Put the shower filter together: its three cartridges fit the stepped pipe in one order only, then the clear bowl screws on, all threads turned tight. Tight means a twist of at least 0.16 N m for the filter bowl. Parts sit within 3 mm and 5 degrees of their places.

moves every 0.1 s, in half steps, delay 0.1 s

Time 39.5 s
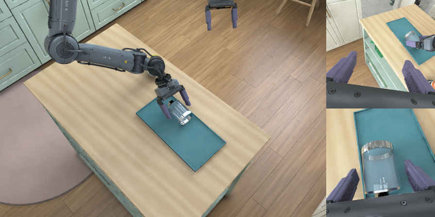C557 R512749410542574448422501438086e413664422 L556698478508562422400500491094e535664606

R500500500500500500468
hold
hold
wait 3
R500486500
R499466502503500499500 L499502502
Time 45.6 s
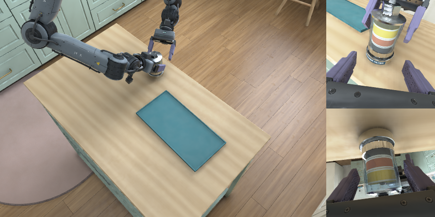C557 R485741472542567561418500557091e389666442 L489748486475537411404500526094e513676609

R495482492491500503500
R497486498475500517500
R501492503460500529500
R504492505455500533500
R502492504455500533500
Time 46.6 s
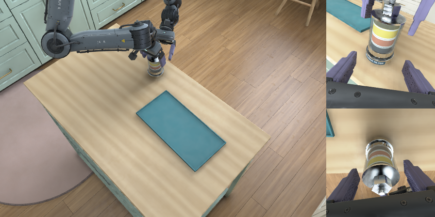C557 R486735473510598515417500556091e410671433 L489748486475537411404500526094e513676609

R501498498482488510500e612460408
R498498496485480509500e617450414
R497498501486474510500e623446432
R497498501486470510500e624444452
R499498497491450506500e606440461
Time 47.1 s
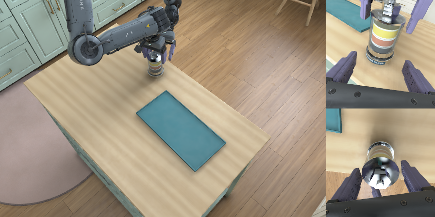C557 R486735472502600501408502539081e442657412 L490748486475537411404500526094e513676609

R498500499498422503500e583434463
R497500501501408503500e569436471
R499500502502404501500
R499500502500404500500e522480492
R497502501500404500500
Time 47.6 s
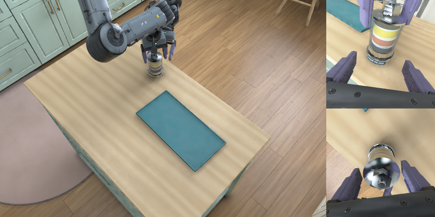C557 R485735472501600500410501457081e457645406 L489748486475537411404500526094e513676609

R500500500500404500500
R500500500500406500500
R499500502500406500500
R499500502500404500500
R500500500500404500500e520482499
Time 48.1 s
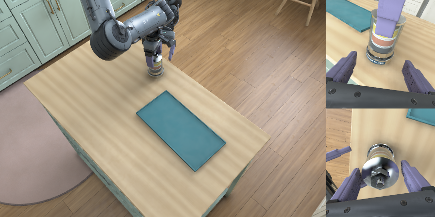C557 R485735472500600500480500402081e461642405 L489748486475537411404500526094e513676609

R500500500500406500500
R502500501500406500500
R500500500500404500500
R500500500500404500500
R500500500500406500500
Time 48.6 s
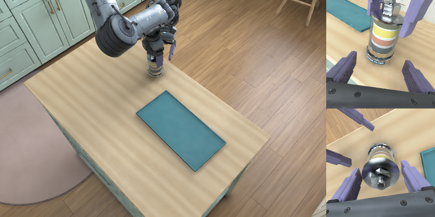C557 R485735472500600500566500425081e466637405 L489748486475537411404500526094e513676609

R500500500500406500500 L497506491e503502488
R500500500500406500500e511490502 L494514477e508504469
R499500497499404502500 L490520460500498500500e510506452
R499500497499404502500 L487524451501498498500e503510440
R500500500500404500500 L487518451e495512445
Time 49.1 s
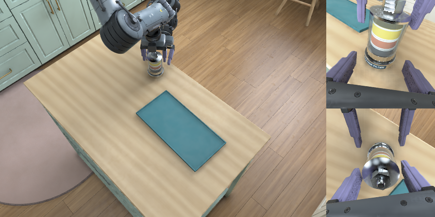C557 R485735471500600499600500507081e470634406 L487752478476537410403500526094e514678599

R499500502502408501500 L488510456e496508455
R499500502502420501500 L489506465e503504459
R501500498500438500466 L492504471500500500462e503502466
R500502500500464500500 L496502481
hold
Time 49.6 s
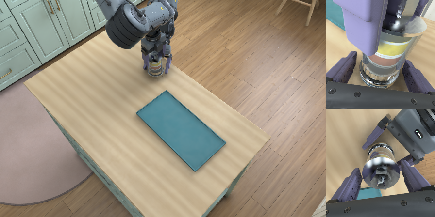C557 R485735471500600500574500567081e474631406 L485754469476537410403500526094e514679589

hold
hold
hold
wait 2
R500500500500522500500
R500500500500548500500
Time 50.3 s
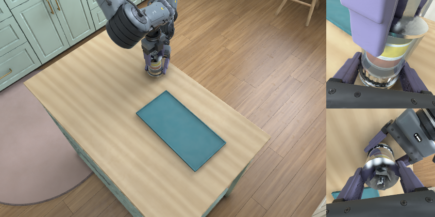C557 R485735472500600500576500565067e473631406 L485754469476537410403500526075e514679589

R500500500500572500500
R500500500500592500500
R500500500500600500500
R500500500500600500500
R500500500500600500500
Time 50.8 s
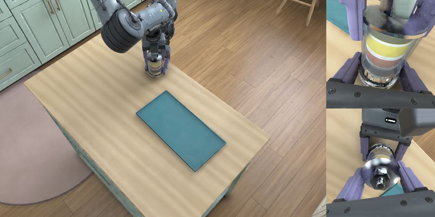C557 R485735472500600500600500491067e468636406 L485754469476537410403500526075e514679589

R500500500500602500500
R500500500500602500500
R500500500500600500500e486510500
R500500500500600500500
R500500500500602500500
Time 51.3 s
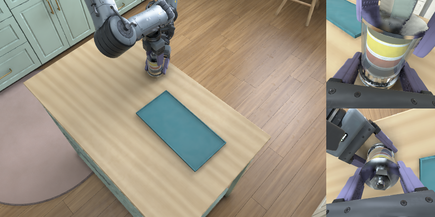C557 R485736472500600500549500413067e463640405 L485754469476537410403500526075e513679589

R500500500500602500500
R500500500500602500500
R500500500500602500500
R500500500500602500500e489512502
R500500500500602500500
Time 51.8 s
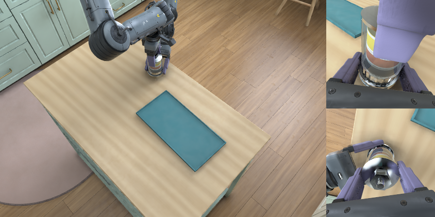C557 R485736472500600500454500411067e458644406 L485754469476537410403500526075e514679589

R500500500500602500500
R500500500500600500500
R501500498500600500500
R501498498500602500500e504496498
R500498500500602500500
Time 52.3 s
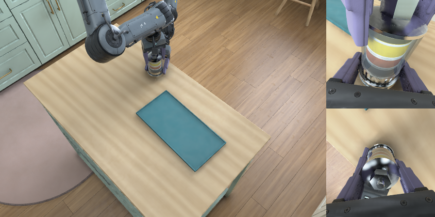C557 R485736472501600500401501489067e455647407 L485754469476538410403500526075e514679589

R500500500500602500500e502500501
R500500500500602500500e508492498
R500500500500600500500
R500498500500602500500e497504501
R500498500500602500500e507494497
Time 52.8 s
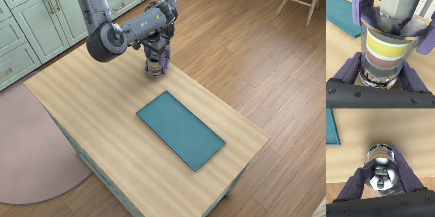C557 R485736472500600500436501577067e456647407 L485754469476537410403500526075e514679589

R501498498500598500500
R501498498500578500500
R500498500500556500513
R500498500500530500500
R500498500500510500500
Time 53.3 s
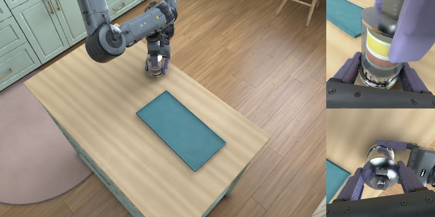C557 R485736472500600500504500600067e455648407 L485754469476537410403500526075e514679589

hold
hold
hold
hold
hold
R500500500500478500500e509492497
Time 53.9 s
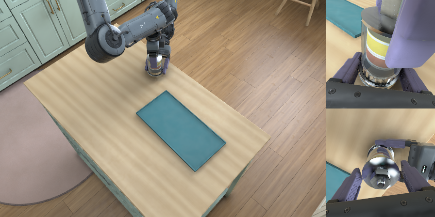C557 R485736472500600500505500600080e455648407 L485754469476537410403500526075e514679589

R500500500500452500500
R500500500500426500500
R500502500500406500500
R500500500500398500500
R500500500500396500500e518482495
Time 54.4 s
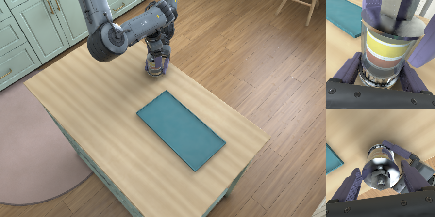C557 R486736471500600500445501583080e458645406 L485754469476537410403500526075e514679589

R500500500500396500500
R500500500500396500500
R499500502500396500500
R500500500500396500500
R502500501500396500500e521480497
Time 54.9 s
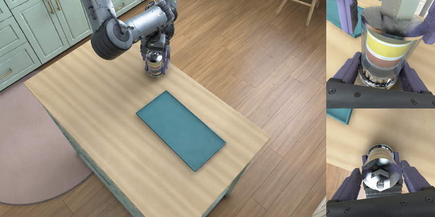C557 R485736472501600500400501498080e462641406 L485754469476537410403500526075e514679589

R500500500500396500500
R500498500500396500500
R500500500500396500500
R500500500500396500500
R500500500500396500500e523480501
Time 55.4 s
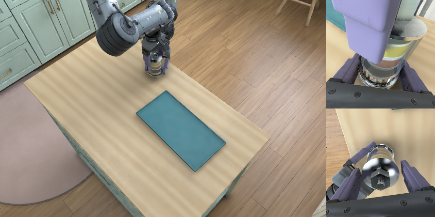C557 R486736472500600500449500414080e467636405 L485754469476537410403500526075e514679589

R500500500500396500500
R500500500500396500500
R499498502502396501500
R500500500500396500500e526476505
R500500500500398500500
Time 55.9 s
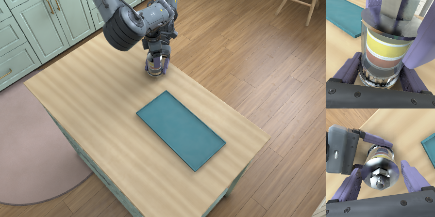C557 R485736472500600500546500411080e474630406 L485754469476537410403500526075e514679589

R500500500500398500500
R500500500500396500500
R500500500500396500500e506496502
R500500500500396500500e498502499
R497500501499396502500e498504499
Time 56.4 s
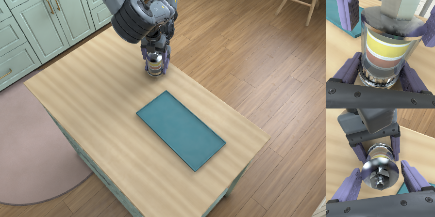C557 R486736472500600500600500491080e478627407 L485754469476537410403500526075e514679589

R500498500500396500500
R500500500500400500500
R501500498500418500500
R502500501500442500500
R500500500500470500500
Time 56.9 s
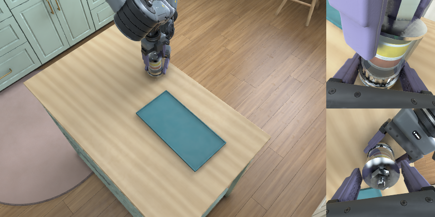C557 R485736472500600500570500571080e481624409 L485754469476537410403500526075e514679589

R500500500500490500500
hold
R500500500500500500467
hold
hold
hold
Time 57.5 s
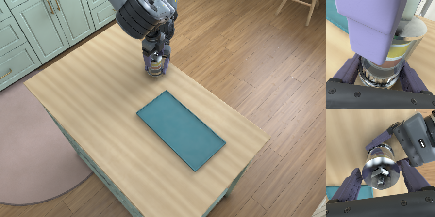C557 R485736472500600500563500577076e481624409 L485754469476537410403500526075e514679589

hold
hold
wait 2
R500500500500522500500
R500500500500548500500
R500500500500574500500
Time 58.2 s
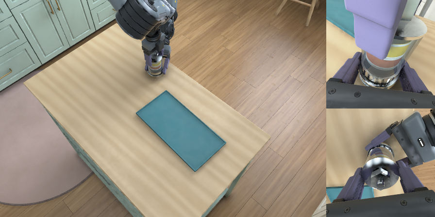C557 R485736472500600499572500569067e480625409 L485754469476537410403500526075e514679589

R500500500500592500500
R500500500500598500500
R500500500500602500500
R500500500500602500500
R500500500500600500500
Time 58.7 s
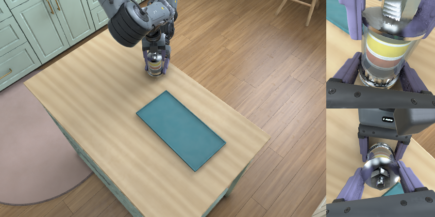C557 R485736472500600500599500486067e473631406 L485754469476537410403500526075e514679589

R500500500500600500500
R500500500500602500500e480514494
R500500500500602500500
R500500500500602500500
R500500500500602500500
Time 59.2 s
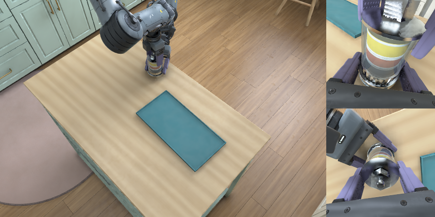C557 R485736472500600500544500410067e467636406 L485754469476537410403500526075e514679589

R501500498500602500500
R501500498500600500500e484512499
R501500498500600500500
R501500498498602499500
R500500500498602499500
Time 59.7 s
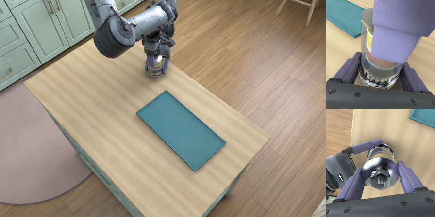C557 R485736472500600501449500414067e462641405 L485754469476538410403500526075e514679589

R501500498500602500500
R501500498500600500500e489510502
R501500498498600499500
R501500498498602499500
R501500498500602500500
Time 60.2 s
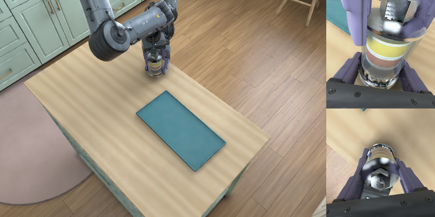C557 R485736472500600500400500494067e457645406 L485754469476537410403500526075e514679589

R501500498500600500500
R500500500500600500500
R500500500500602500500e503500502
R500500500500602500500e512492500
R500500500500598500500
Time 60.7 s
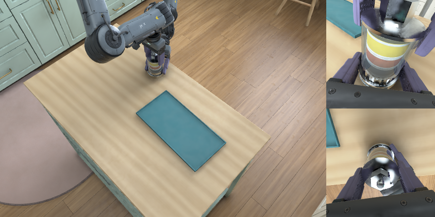C557 R485736472500600500440500580067e456647407 L485754469476537410403500526075e514679589

R500500500500580500500e499502502
R500500500500558500513e511492498
R500500500500530500500
hold
hold
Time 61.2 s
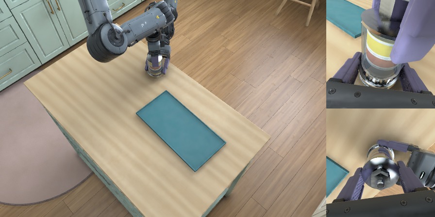C557 R485736472500600500491500600067e456646407 L485754469476537410403500526075e514679589

hold
hold
hold
hold
R500500500500478500500
R500500500500452500500
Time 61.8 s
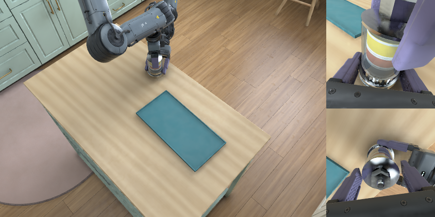C557 R485736472500600500489500599080e456646407 L485754469476537410403500526075e514679589

R500500500500428500500e514486497
R499500502500408500500
R500500500500400500500
R499500502500398500500
R500500500500398500500e521482497
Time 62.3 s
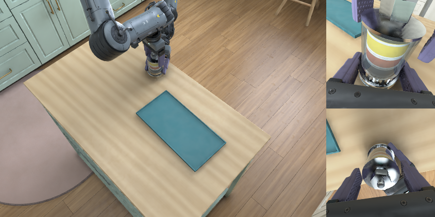C557 R485736471501600500421500561080e460642406 L485754469476537410403500526075e514679589

R500500500500398500500
R500498500500398500500
R499500502500398500500
R500500500500398500500
R500500500500398500500e522480500
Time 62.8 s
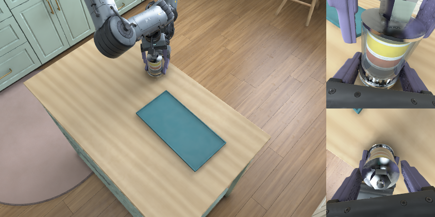C557 R485736472500600500406500467080e465638405 L485754469476537410403500526075e514679589

R500500500500398500500
R500500500500398500500
R500500500500398500500
R500500500500398500500e524478504
R499500502500398500500
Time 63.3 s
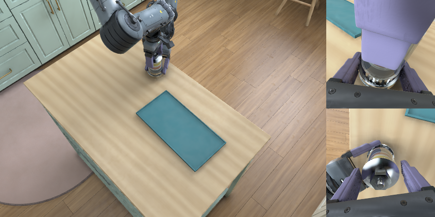C557 R485736472500600500476500403080e471633406 L485754469476537410403500526075e514679589

R500500500500398500500
R498500499500398500500
R500500500500398500500e527478506
R500500500500396500500
R500498500502398501500e504494500
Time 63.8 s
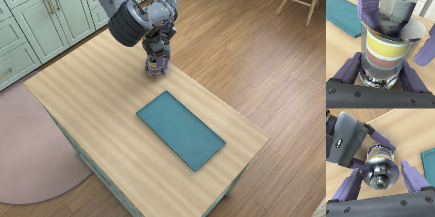C557 R486736472500600500568500427080e478627408 L485754469476537410403500526075e514679589

R499498502502398501500e496502500
R498500499500398500500e496504500
R500500500500398500500
R500500500500398500500
R502500501500398500500
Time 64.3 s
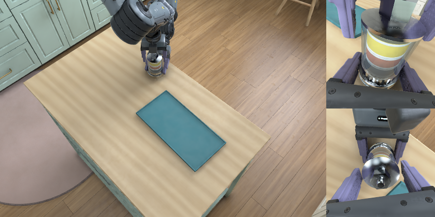C557 R485736472499600500599501517080e479626408 L485754469476537410403500526075e514679589

R500500500500402500500
R500500500500420500500
R500500500500442500500e526478515
R500500500500470500500e525478514
hold
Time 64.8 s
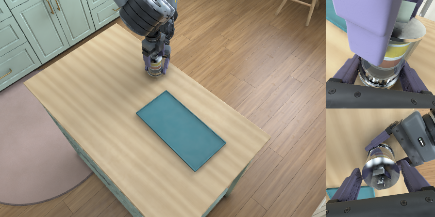C557 R485736472500600499561501579080e486620412 L485754469476537410403500526075e513679589

hold
R500500500500500500467
hold
hold
hold
hold
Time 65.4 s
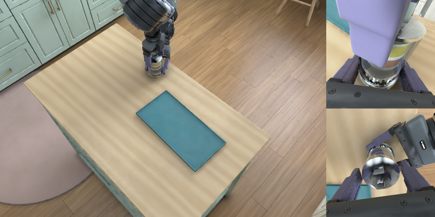C557 R485736472500600499560500580070e486620412 L485754469476537410403500526075e514679589

hold
hold
hold
R500500500500522500500
R500500500500546500500
R500500500500570500500
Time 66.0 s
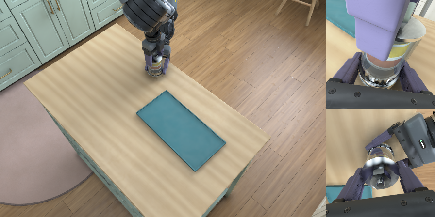C557 R486736472500600499569500572067e485621411 L485754469476537410403500526075e514679589

R499500502500590500500e456536476
R500500500500598500500
R498500499500600500500
R500500500500600500500
R500500500500600500500
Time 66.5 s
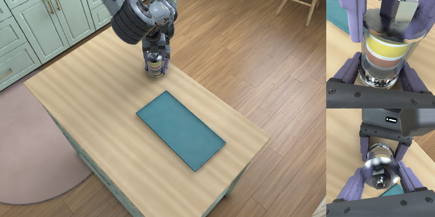C557 R485736472499600500600500492067e475630407 L485754469476538410403500526075e514679589

R500500500500600500500
R500500500500600500500
R502500501500600500500
R502500501500600500500
R503500499500600500500
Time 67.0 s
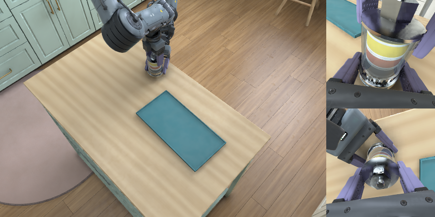C557 R485736472499600500550500413067e468635406 L485754469476538410403500526075e514679589

R501500498500600500500e482512498
R501500498498600499500
R501500498498600499500
R501500498500600500500e486512500
R501500498500600500500e494506501
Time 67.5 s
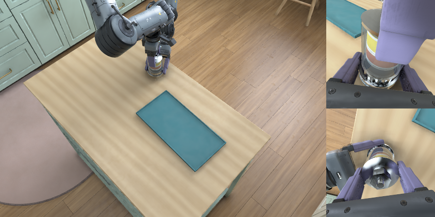C557 R485736472500600501457501410067e463639405 L485754469476538410403500526075e514679589

R501500498498600499500
R501500498498600499500
R501500498500600500500
R501500498500596500500e489510502
R501500498500586500500
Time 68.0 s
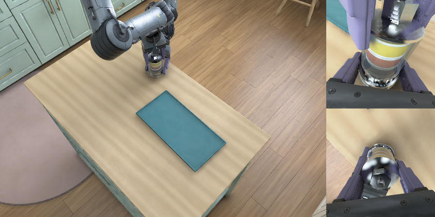C557 R485736472500600501401500484067e460643406 L485754469476538410403500525075e514679589

R499500497500572500500
R498500499500558500500
R498500499499548502500
R498500499499540502500
R501500498500534500500
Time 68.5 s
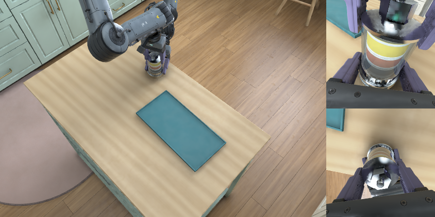C557 R485736472500600500411500546067e457645406 L485754469476537410403500526075e514679589

R499500497500532500500
R498500499500534500500
R498500499499534502500
R501500498499532502500
R502500501501492498500 L500500500500498500500
